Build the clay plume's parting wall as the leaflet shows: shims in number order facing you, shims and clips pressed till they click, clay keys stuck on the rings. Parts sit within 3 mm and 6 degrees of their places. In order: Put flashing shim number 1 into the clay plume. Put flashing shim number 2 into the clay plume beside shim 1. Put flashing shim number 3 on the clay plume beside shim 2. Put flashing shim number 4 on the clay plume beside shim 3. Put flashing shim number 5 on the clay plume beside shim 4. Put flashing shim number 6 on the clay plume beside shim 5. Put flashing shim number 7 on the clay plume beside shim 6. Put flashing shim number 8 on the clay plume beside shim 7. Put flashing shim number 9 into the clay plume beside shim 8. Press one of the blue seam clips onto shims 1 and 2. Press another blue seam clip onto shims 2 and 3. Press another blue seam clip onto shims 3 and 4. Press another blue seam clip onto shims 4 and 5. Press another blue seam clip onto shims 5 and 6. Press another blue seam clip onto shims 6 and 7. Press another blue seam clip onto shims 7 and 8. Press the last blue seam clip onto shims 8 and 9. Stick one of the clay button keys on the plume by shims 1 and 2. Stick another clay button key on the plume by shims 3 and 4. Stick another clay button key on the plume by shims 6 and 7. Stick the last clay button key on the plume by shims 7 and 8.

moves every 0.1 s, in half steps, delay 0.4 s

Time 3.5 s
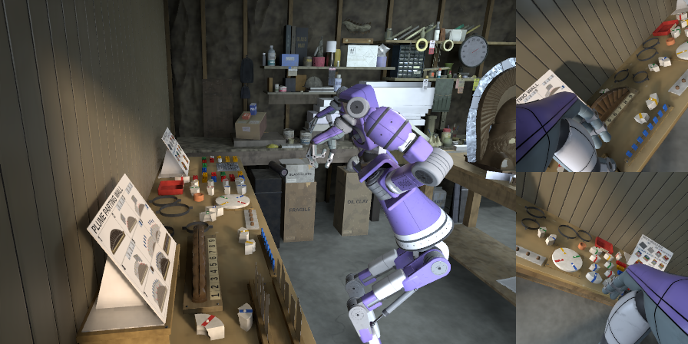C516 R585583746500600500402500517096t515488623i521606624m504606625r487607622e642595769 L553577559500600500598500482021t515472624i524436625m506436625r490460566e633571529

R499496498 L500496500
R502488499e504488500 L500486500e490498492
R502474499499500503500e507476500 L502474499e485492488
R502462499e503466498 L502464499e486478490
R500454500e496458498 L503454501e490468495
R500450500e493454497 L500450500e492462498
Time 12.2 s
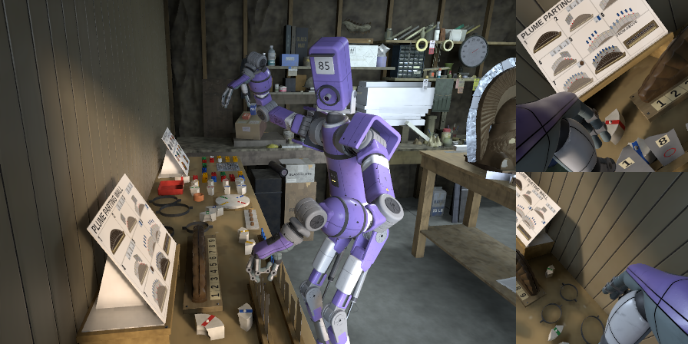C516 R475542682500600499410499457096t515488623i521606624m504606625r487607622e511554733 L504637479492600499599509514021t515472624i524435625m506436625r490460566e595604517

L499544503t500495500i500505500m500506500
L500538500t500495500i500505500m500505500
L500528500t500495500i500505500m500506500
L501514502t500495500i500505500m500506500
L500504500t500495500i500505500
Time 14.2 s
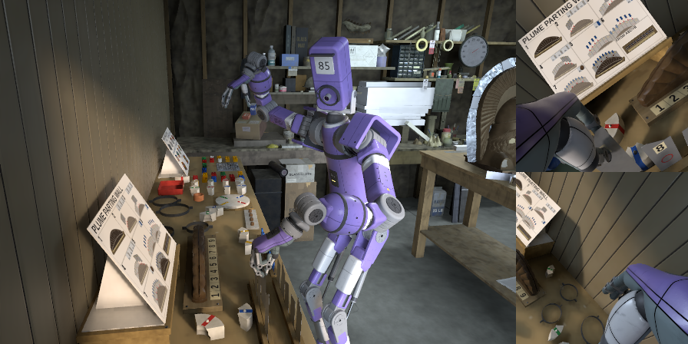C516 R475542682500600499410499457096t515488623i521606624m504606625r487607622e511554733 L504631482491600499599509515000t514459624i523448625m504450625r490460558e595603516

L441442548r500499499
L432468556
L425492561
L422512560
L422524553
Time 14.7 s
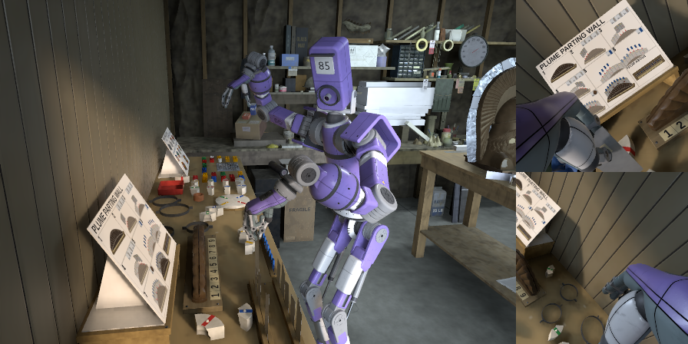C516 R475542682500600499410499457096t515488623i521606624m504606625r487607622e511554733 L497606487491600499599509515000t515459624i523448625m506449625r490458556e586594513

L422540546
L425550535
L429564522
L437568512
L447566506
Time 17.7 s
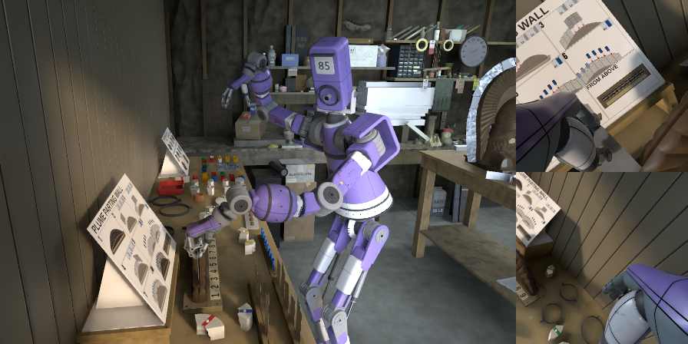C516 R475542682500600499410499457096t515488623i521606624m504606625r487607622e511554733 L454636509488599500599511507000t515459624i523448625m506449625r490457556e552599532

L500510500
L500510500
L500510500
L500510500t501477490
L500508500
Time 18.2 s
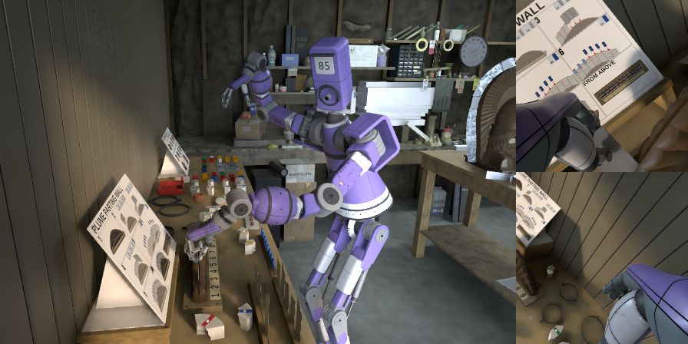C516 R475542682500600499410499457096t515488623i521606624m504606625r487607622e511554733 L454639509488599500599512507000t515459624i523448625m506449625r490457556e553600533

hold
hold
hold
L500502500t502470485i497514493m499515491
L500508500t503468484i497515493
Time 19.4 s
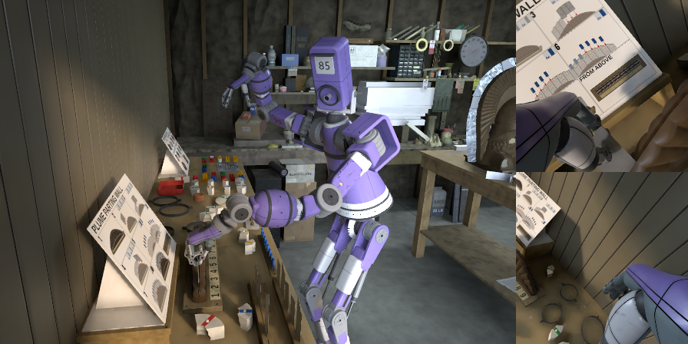C516 R475542682500600499410499457096t515488623i521606624m504606625r487607622e511554733 L454642509488599500599512507000t515459624i525448625m505450625r490457556e552601534

L502538499
L502542499
L496504498500500500500
hold
R495500496
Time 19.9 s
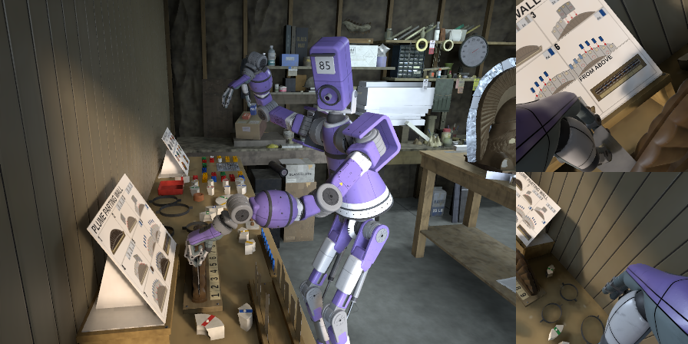C516 R476542682500600499410499457096t515488623i521606624m504606625r487607622e511554733 L453643509487599500599513507000t515459624i525449625m505450625r490457556e552602534

hold
hold
hold
L496504498t503474488i496510495m500511493
Lt501491497i498503499m500504498
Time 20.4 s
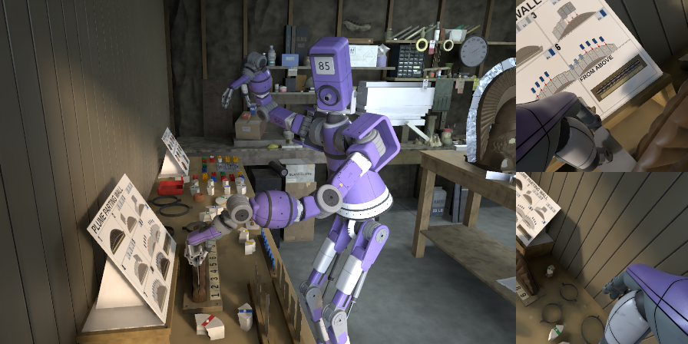C516 R475542682500600499410499457096t515488623i521606624m504606625r487607622e511554733 L453642509487599500599513507000t516460624i525449625m505450625r490457556e553602534

L496502498t500501500i500499500m501500500
L497498499t500501500i501499500m502498500
L499478498t500501500i501498500m500498500
L500454500t500501500i501497500m500497500
L508426505500498500500t500504499i500494500m500493500r500501502
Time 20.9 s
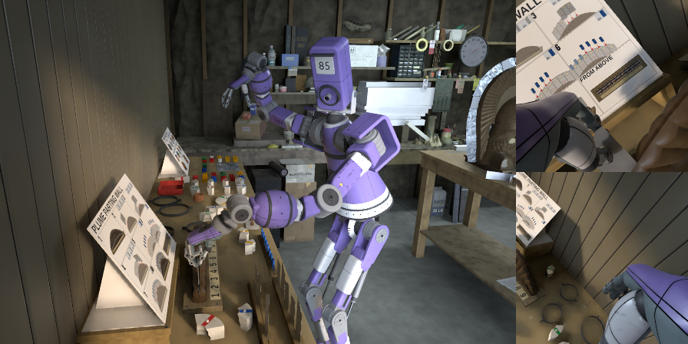C516 R475542682500600499410499457096t515488623i521606624m504606625r487607622e511554733 L453642509487599500599513507000t516461625i524449625m504450625r490457556e552602534

L519414511501496497500t500509499i500489500m501488500r500501505
L539420523t500508499i499491500r500501505
R500500500 L561436535501498497500t499504500m501494500r500501506
L579468544r500501505
L589492549501498497500r500501504
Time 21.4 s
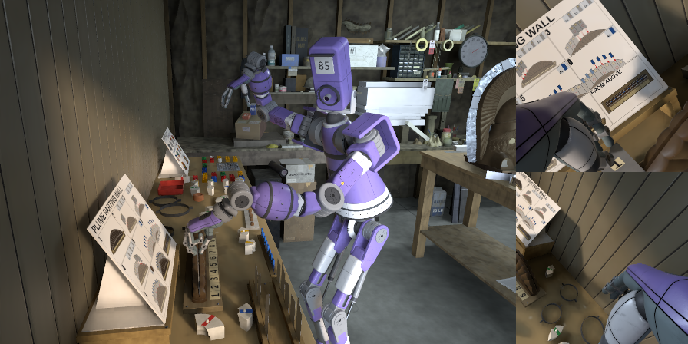C516 R475542682500600499410499457096t515488623i521606624m504606625r487607622e511554733 L454630509487599500599513508007t516466624i525443625m505444625r490458557e553600532

L590516551502498496500m500499500
L590528551502498496500r500500501
L589532549r500500501
L590534551502498496500
L590536551
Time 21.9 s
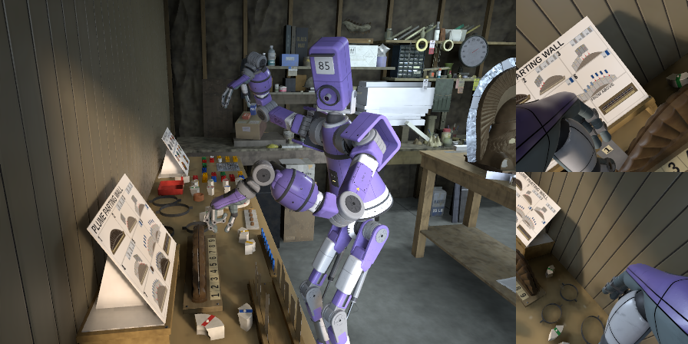C516 R475542682500600499410499457096t515488623i521606624m504606625r487607622e511554733 L474619520488599498599512510021t515472624i524436625m506436625r490460565e568605525

L586534549502498496500
L588536551
L585536547501498497500e587498501
L577536541501498497500
L562534536
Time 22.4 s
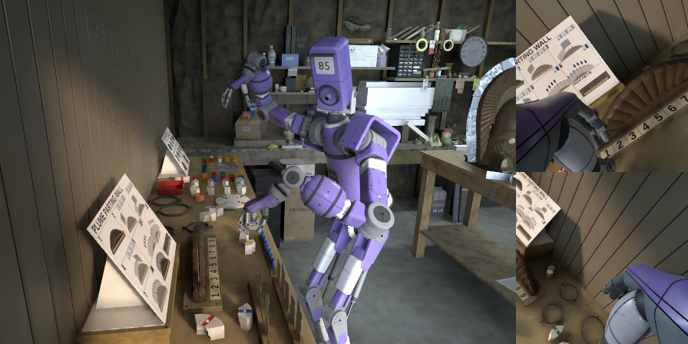C516 R475542682500600499410499457096t515488623i521606624m504606625r487607622e511554733 L498627534489599499599511513021t515471624i524436625m506435625r490460566e591613523

L546532527502500496500
L527524516
L512514507
L504506502
hold
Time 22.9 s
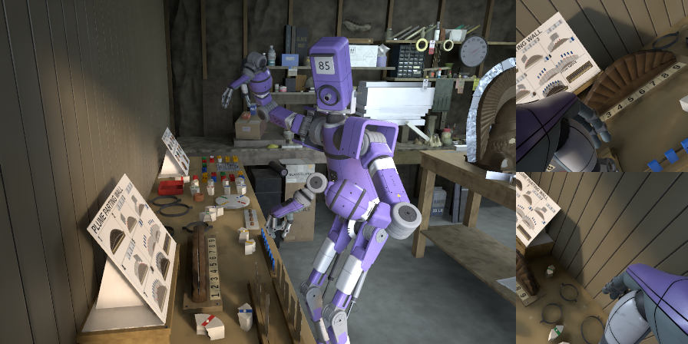C516 R475542682500600499410499457096t515488623i521606624m504606625r487607622e511554733 L519636545491600499599509514021t515471624i524436625m506435625r490460566e613613524

hold
L503500475
L504498447
L505496423500498500500
L505496409
L507496400
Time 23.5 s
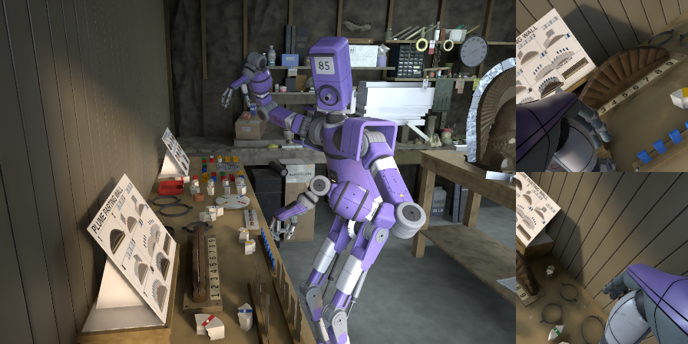C516 R475542682500600499410499457096t515488623i521606624m504606625r487607622e511554733 L521639546492600499599508514021t515471624i524436625m506435625r490460566e617613525

L508494395
L508494395
L508494395
L507494393
L507494393498500501500
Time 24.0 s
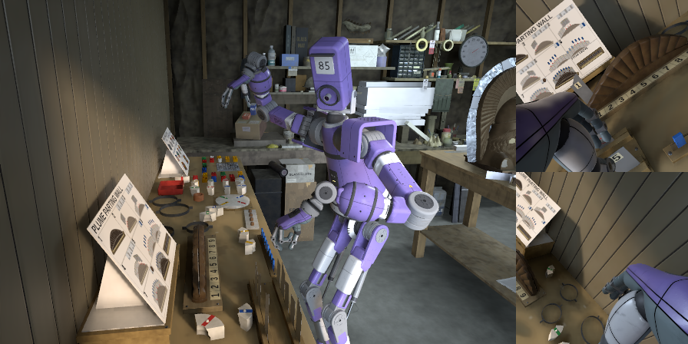C516 R475542682500600499410499457096t515488623i521606624m504606625r487607622e511554733 L522638525492600499599508515021t515471624i524436625m506435625r490460566e624602520

L508496395
L508496395
L507496393
L506498396
L507502407497498499500
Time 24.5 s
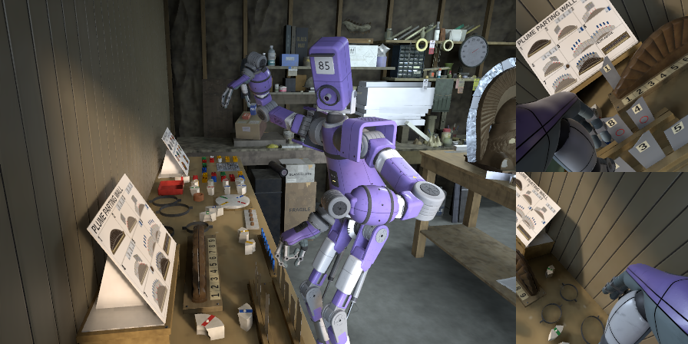C516 R475542682500600499410499457096t515488623i521606624m504606625r487607622e511554733 L524636495492600499599508515021t515471624i524436625m506435625r490460566e624593516

L505506423
L504510443
L502514463
L502510482
hold
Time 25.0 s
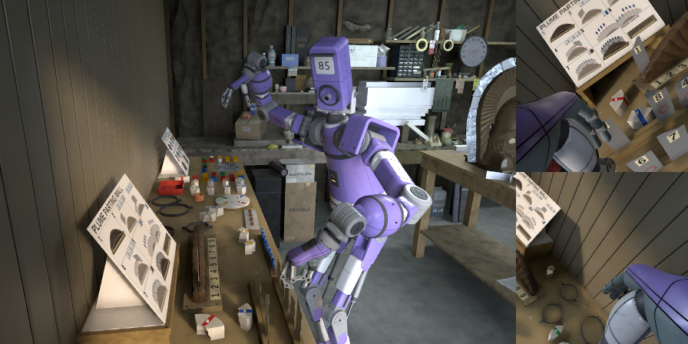C516 R475542681500600499410499457096t515488623i521606624m504606625r487607622e511554733 L526635467491600499599509515021t515471624i524436625m506435625r490460566e612595513

hold
hold
L502520506t500495500i499503500m500504500
L501538513
L500546512500502500500i500503500m500504500
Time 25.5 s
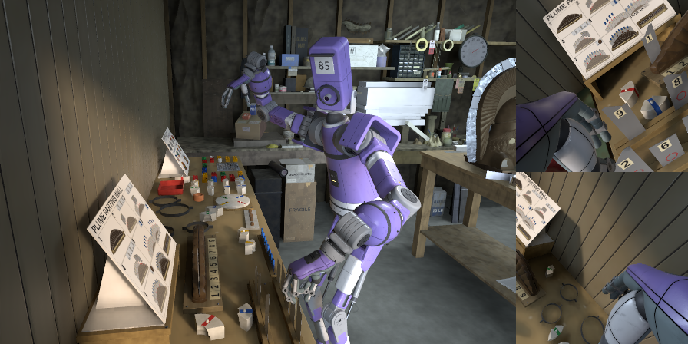C516 R475542682500600499410499457096t515488623i521606624m504606625r487607622e511554733 L527638458492600499598509515021t515471624i524436625m506435625r490460566e605596513

L500544504t500496500i500503500m500505500
L500538500t500496500i500503500
L500524500t500496500i500503500m500505500
L500514500t500496500i500504500m500505500
L500504500t500496500m500505500
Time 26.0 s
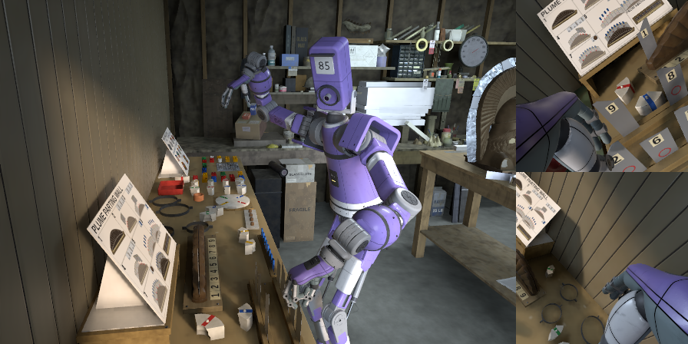C516 R475542682500600499410499457096t515488623i521606624m504606625r487607622e511554733 L527643460492600498598508515014t515467624i523439625m506439625r490460566e606599514

Lt500496500i500504500m500505500
Lt500496500i500504500
Lt500501500i500504501m500500499
L500498500t501494498i499501499m500503498
L500486500t502484494i498505497m500508496r500500498
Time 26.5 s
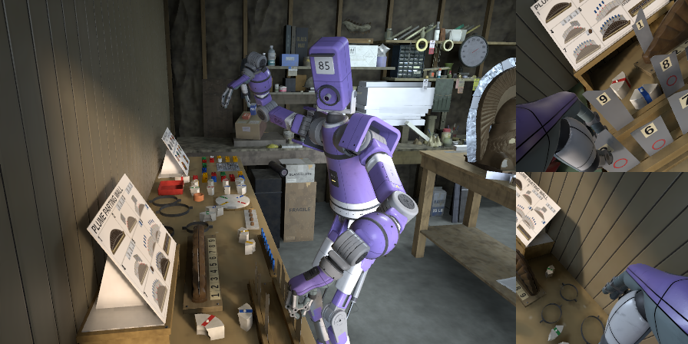C516 R475542682500600499410499457096t515488623i521606624m504606625r487607622e511554733 L527650460491600499599509514001t515461624i524444625m506446625r490460566e605601515

L500470500t503476490i498508495m499512494r500500497
L500452500t503475489i498510495m498513493r500500497
L500436500r500500497
L498418501r500500497
L496406505t503476489i497511495r500500497
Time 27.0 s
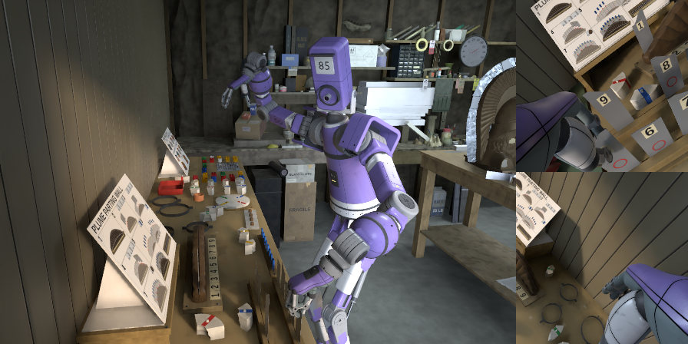C516 R475542681500600499410499457096t515488623i521606624m504606625r487607622e511554733 L527649460492600498599508515000t515459624i523447625m507448625r490460566e605601515

L487404513r500500497
L477402524
L463414538t502476489r500499497
L452424550
L439442564
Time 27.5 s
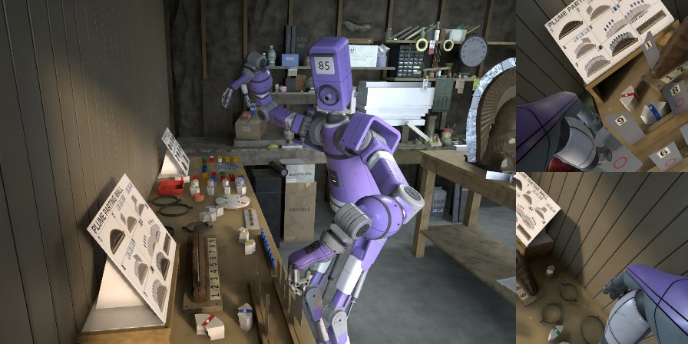C516 R475542682500600499410499457096t515488623i521606624m504606625r487607622e511554733 L527630460492600498599509515000t515458624i523447625m502450625r490460560e608594512

L433462570t502476489i499512495r500499499
L429478575
L426486577
L427492576
L429494577t500476489m503512493r500499500
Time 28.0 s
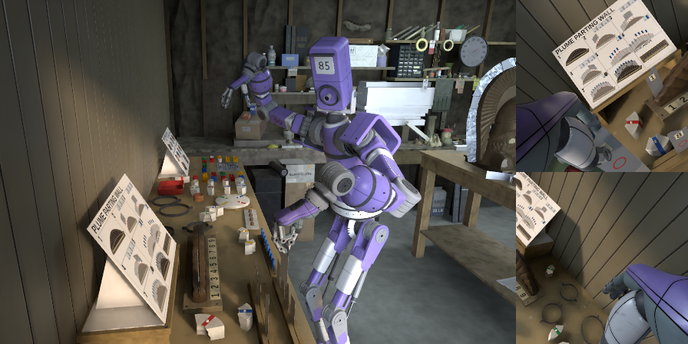C516 R475542682500600499410499457096t515488623i521606624m504606625r487607622e511554733 L516608472492600498599508515000t514458624i522446625m502450625r490459557e602589510

L429496577
L426496577
L424498573m498509495
L423504572
L421516566
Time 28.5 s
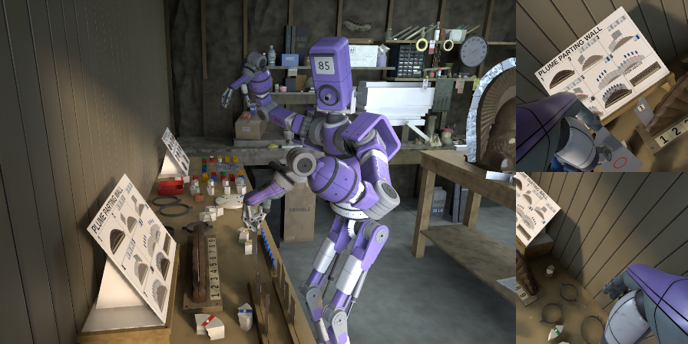C516 R475542682500600499410499457096t515488623i521606624m504606625r487607622e511554733 L496604493492600498599508515000t515458624i524447625m504449625r490458556e587592512

L418528558
L418544546
L424554533
L434558519
L447556506
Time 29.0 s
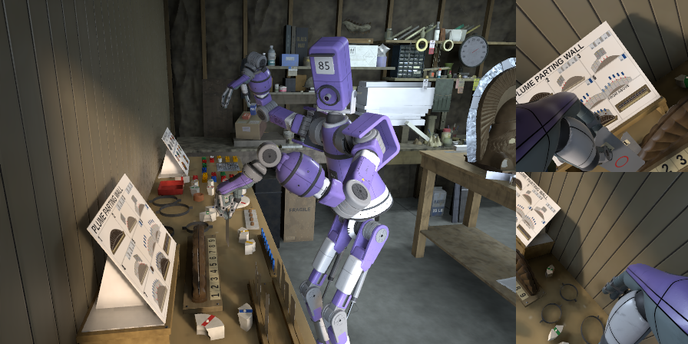C516 R475542682500600499410499457096t515488623i521606624m504606625r487607622e511554733 L475605513492600499599508515000t516458624i524447625m508449625r490457556e568594519

L463546498
L475534495
L490518495t498476489i497510496m497511495
hold
hold
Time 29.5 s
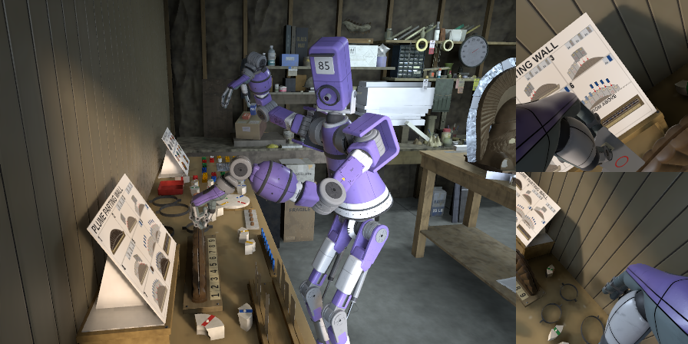C516 R475542682500600499410499457096t515488623i521606624m504606625r487607622e511554733 L455619522492600499599508514000t516458624i524447625m508449625r490457556e553596530

Li498511495m500512492
L500500500498502501500
L502504499496508500500
L503508498494516499500
L503510498494516499500
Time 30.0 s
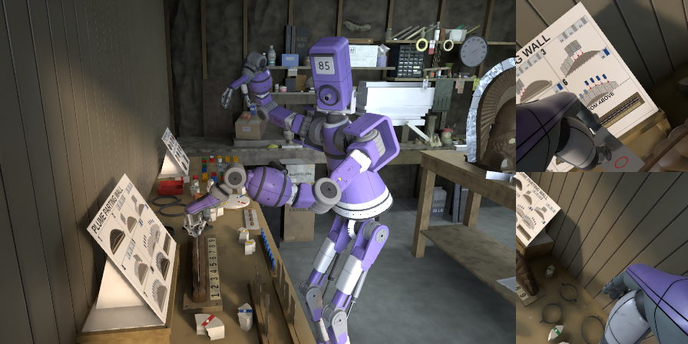C516 R475542682500600499410499457096t515488623i521606624m504606625r487607622e511554733 L452623521492600499599509515000t515458624i523446625m504449626r490457556e551596532

L503510498496514500500
L502512499
L502510499
L500510500
L499512498
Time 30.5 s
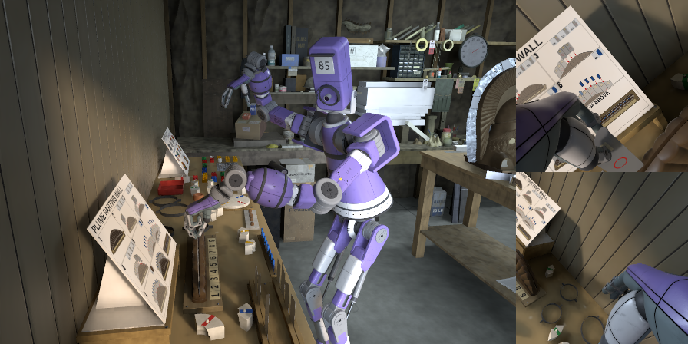C516 R475542682500600499410499457096t515488623i521606624m504606625r487607622e511554733 L452625521491600496599509505000t514458624i524446625m503449625r490457556e552596531

L499512498
L502510499
L502510499
L499512498
L500512500
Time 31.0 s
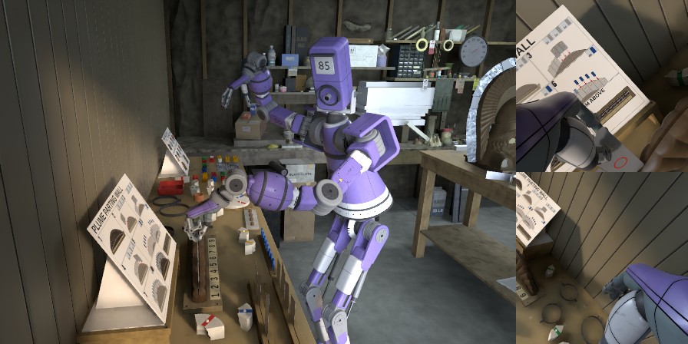C516 R475542682500600499410499457096t515488623i521606624m504606625r487607622e511554733 L452628520491599495600509502000t514458624i524446625m503449625r490457556e552598532

L500510500t498477489m502513493
L500510500e502498496
L500512500
L501510497t499476489m503514492
L500512500
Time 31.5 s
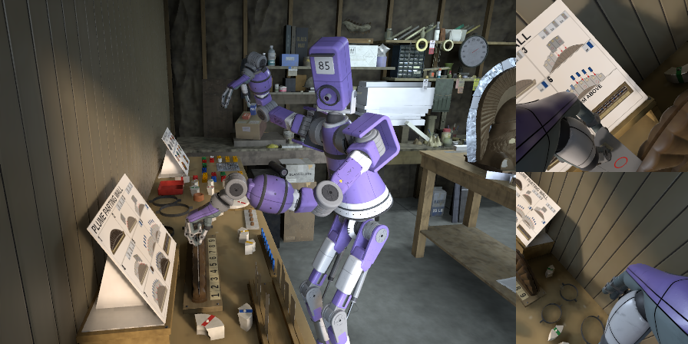C516 R475542682500600499410499457096t515488623i521606624m504606625r487607622e511554733 L452631520491599495600509502000t514458624i524446625m503449625r490457556e553599532

L500512500
L500510500m499510495
L500506500
hold
hold
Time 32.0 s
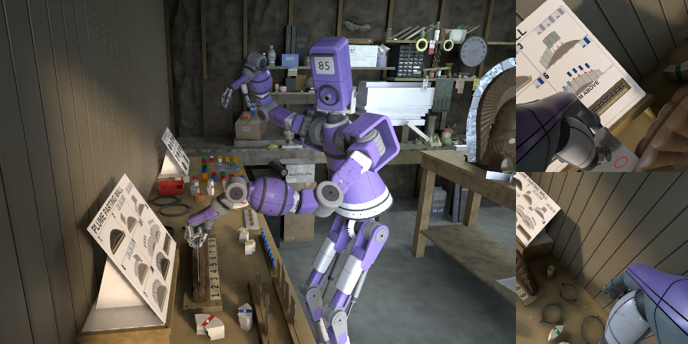C516 R475542682500600499410499457096t515488623i521606624m504606625r487607622e511554733 L452634520491599495600509502000t515458624i524447625m507449625r490457556e553599532

hold
L500502500t499470484i496514494m497513492
L500506500t500468483m497514492
L500510500i497515493m498516490
L500512500m499517490
L500516500
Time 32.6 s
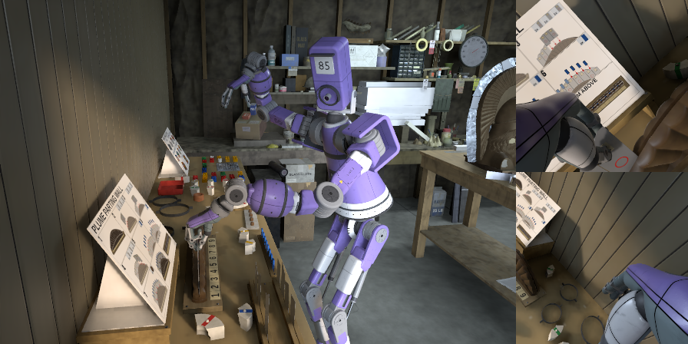C516 R475542682500600499410499457096t515488623i521606624m504606625r487607622e511554733 L452635520491599495600509502000t515458624i524447625m508449625r490457556e553600532

L502520499499502498500
L502526499t500468482m498515491
L502530499
L503534501t504468482m498516490
L502536499
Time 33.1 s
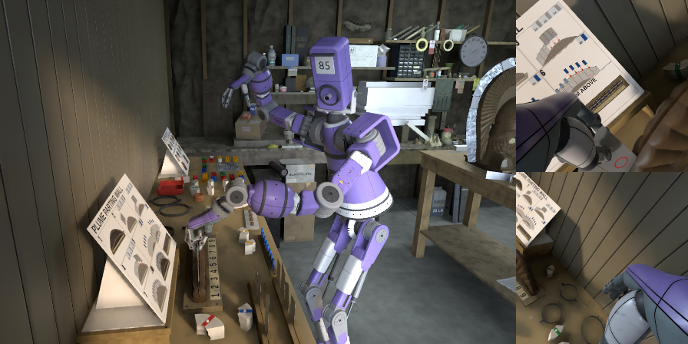C516 R475542682500600499410499457096t515488623i521606624m504606625r487607622e511554733 L452636520490599495599510502000t515458624i525447625m507449625r490457556e553600532

L502542499
L502546499
L496502498500500500500
R492502495
hold
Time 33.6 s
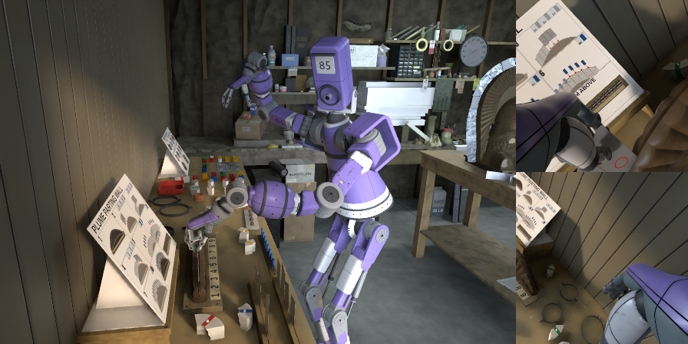C516 R476542682500600499410499457096t515488623i521606624m504606625r487607622e511554733 L452637520489599494599511501000t516458624i525447625m506449624r490457556e553600533

hold
hold
hold
Lt502481492i497507497m500508496
L497502499t500498500i500501500m500501500
